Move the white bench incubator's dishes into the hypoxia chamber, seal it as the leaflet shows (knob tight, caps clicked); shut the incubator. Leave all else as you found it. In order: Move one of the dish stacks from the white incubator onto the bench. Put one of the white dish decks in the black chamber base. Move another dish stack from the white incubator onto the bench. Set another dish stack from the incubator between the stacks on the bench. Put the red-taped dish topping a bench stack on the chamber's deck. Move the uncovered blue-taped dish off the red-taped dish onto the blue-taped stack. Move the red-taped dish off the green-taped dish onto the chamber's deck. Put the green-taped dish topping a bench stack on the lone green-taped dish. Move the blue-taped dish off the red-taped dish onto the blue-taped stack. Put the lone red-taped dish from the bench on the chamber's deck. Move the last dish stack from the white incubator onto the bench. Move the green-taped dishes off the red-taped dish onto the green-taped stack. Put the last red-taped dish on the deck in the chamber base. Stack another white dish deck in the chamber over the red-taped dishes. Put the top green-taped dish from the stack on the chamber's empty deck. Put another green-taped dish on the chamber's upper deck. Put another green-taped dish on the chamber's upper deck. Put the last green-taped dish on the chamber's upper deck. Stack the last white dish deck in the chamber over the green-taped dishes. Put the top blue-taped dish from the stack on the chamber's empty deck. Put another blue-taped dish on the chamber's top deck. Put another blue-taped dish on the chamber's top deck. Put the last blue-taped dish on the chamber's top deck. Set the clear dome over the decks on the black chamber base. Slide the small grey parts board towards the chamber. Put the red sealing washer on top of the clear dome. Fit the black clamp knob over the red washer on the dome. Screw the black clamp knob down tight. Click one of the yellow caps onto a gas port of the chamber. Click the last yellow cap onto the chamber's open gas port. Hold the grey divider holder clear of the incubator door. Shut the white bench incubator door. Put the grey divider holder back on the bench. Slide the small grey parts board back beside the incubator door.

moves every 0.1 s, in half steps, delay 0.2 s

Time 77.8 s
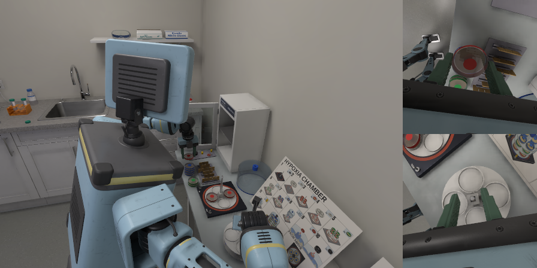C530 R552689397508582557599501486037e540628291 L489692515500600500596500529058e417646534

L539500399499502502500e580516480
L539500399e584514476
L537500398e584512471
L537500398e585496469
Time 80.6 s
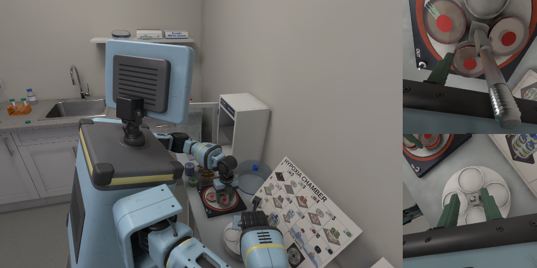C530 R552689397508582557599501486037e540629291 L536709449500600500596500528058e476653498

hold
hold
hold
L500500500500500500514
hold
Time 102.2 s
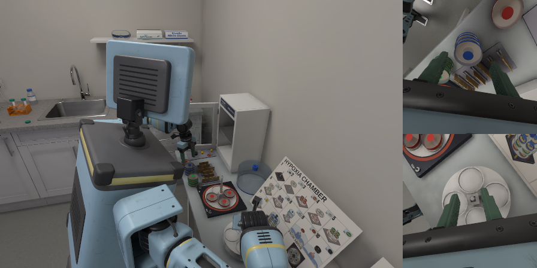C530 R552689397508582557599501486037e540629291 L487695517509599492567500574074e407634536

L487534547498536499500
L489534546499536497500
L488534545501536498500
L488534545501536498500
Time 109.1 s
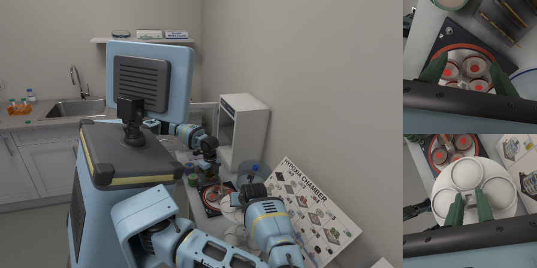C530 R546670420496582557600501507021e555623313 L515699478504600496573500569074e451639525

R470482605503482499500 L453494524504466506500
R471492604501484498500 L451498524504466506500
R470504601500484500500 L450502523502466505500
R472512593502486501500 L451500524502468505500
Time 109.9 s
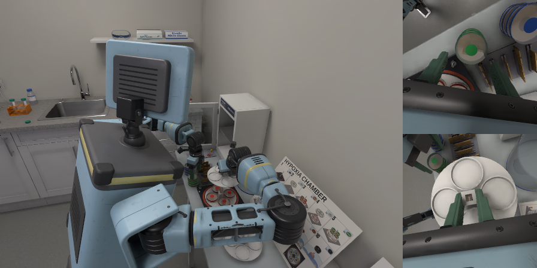C530 R535669458484582555596501527021e561620353 L497697487498600501536500593074e436638532

hold
hold
hold
R496508498 L500516500
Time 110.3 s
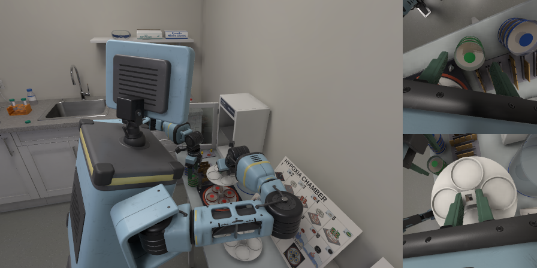C530 R535670460483582555596501529021e561621355 L495697488497600501532500595074e435638532

R494516499500502500500 L502532501
R496522500 L502534501e504508497
R499524502 L500522500500500500480
R500536500 L500510500
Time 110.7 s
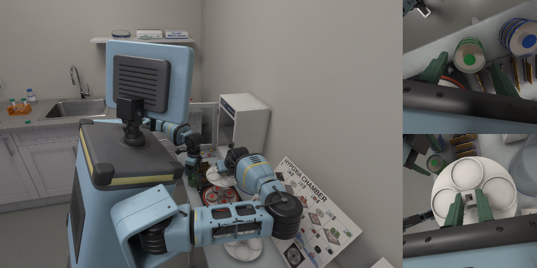C530 R534672459484582555596501528021e561622355 L495702488497600501532501595074e435640532

R500546500
R500550500 L500502500
R500550500
R500550500 L500502500500500500495
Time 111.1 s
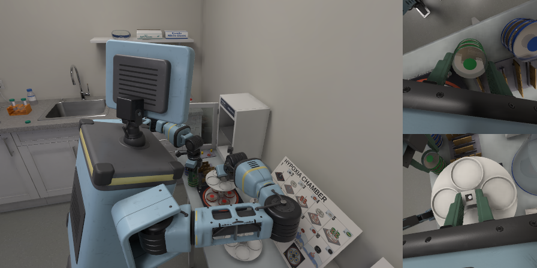C530 R534682460484582555596501528021e561627355 L495704488496600501532501595058e435640532

R500550500
R500550500e497520505
R500548500e497518505
R500538500
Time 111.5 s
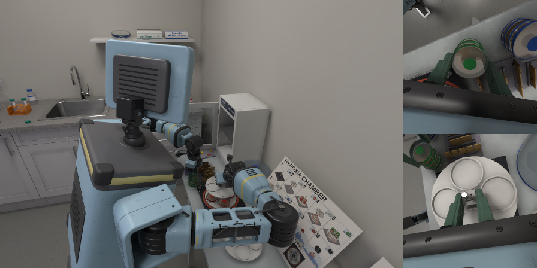C530 R534692460484582555596501528021e561633356 L495704488497600501532501595058e435640532

R500526500
R500512500
hold
hold
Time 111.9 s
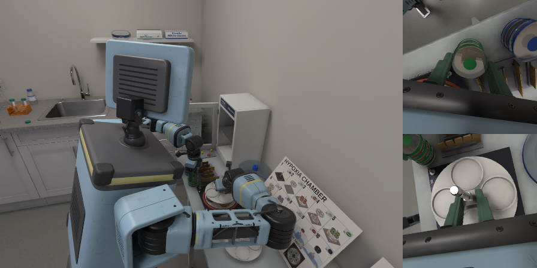C530 R534699460484582555596501528021e560636357 L495704488496600501532501595058e435640532

R500498500500500500516 L508488497
R501496498 L518472495
R503482488500504500500 L539462492
R507468475500506500500 L561460489
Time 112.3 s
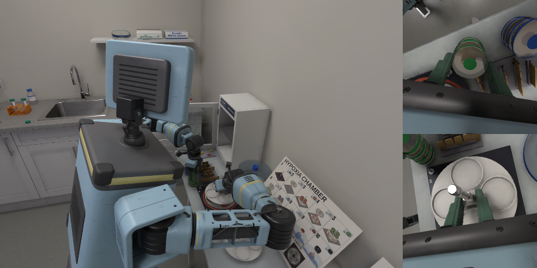C530 R534698459484582555596500527037e560636357 L498700488496600501532501595058e437639531

R512454461500510500500 L579466482
R516448448500514500500 L592474479
R522460431500516500500 L596484479
R525478414500516500500e496480410 L598492480
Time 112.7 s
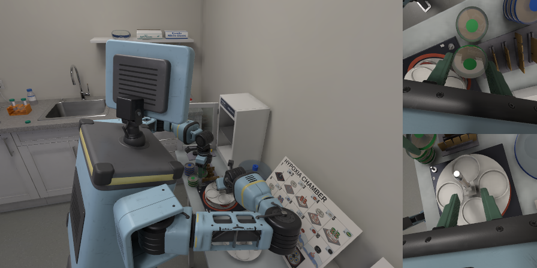C530 R537688450489582557598500519037e561631348 L516693484496600500532501595058e451637526

R527494404499516502500 L600498476
R528498403499518502500 L600500472
R530500404500518500500 L595500463e574492431
R530500404500518500500 L582500452e566490429
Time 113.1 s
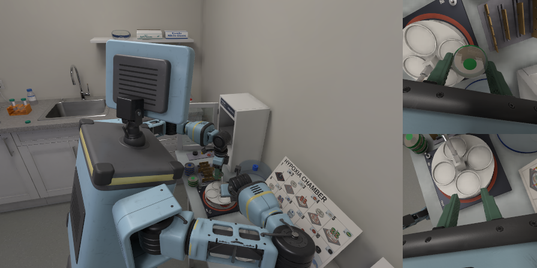C530 R542687432495582558600501507037e559629326 L534693480496600500532501595058e468636513

R530502404498516499500 L548508445
R527504404498516499500 L514514442
R525508410499516502500 L494518455
R525510419499516502500 L492516470
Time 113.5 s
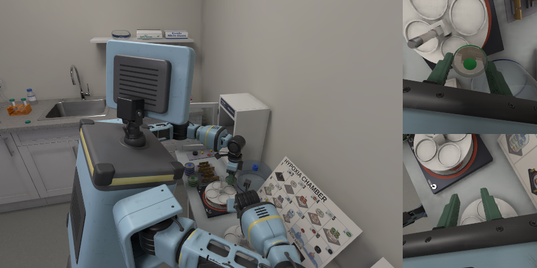C530 R548687411503582557600500495037e550629304 L545695468496600501532500595058e479636501

R520514439500512500500 L494510484
R512514461500508500500 L498504495
R506508483
hold
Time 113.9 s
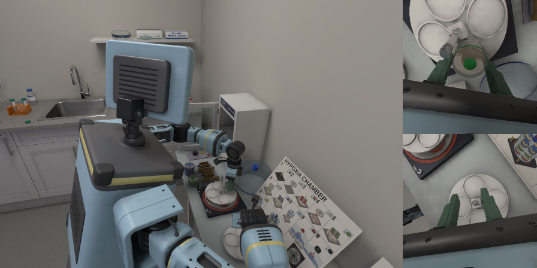C530 R552689397508582557599500486037e541629291 L544697464497600501532500595058e479638500

R500502500
hold
R500500500 L500502500
L498514499
L496526500
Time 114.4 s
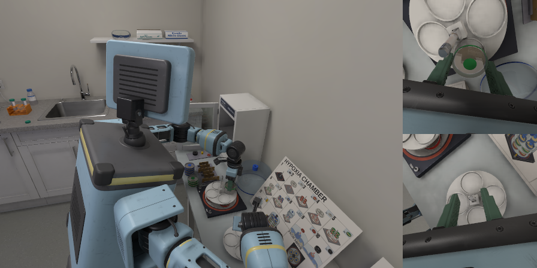C530 R552690396508582557599501485037e540630290 L544697464497600501532500595058e479638500

L496526500
L497520501
hold
L500504500
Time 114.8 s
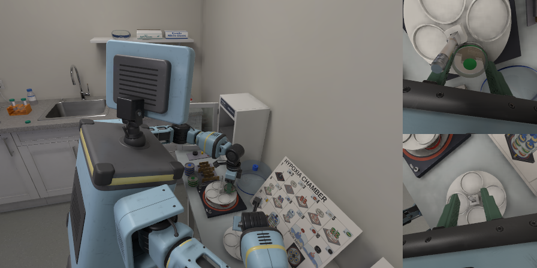C530 R552690396508582557599501485037e540630290 L544702464496600501532500595058e479640500

hold
hold
L500500500500500500512
hold
hold
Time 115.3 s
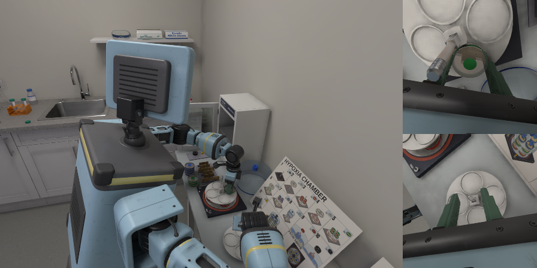C530 R552690396508582557599501485037e540630290 L544702464497600501532500595059e479641500

hold
L501490503
L502470505499500497500
L508454521498502495504
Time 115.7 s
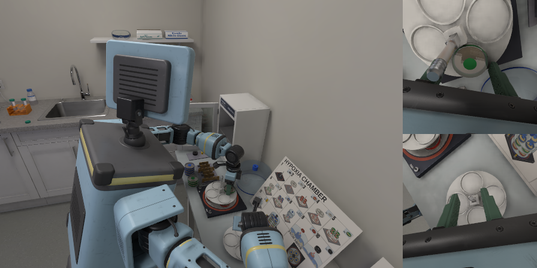C530 R552690396508582557599501485037e540630290 L544702464497600501532500595070e479640500

L516450550498502495500
L502456565498502495500e477472535
L464474563498504495500e451482561
L428488550498504495500
